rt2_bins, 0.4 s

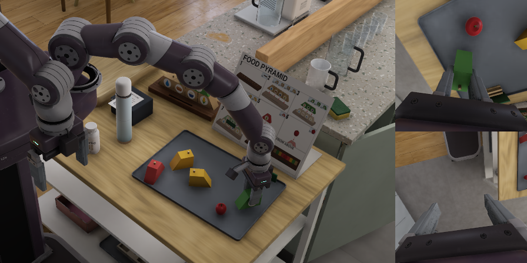R 343 -71 432, 0 0 -100, 0 100 0, 94. L 486 458 59, 0 0 -100, -89 45 0, 33. Base. Camera 1055 -531 1284, -47 59 -66, 74 67 7

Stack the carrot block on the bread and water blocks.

0 128 128 128 128 128 128 0 80 151 185 128 128 116 183 128 128 128
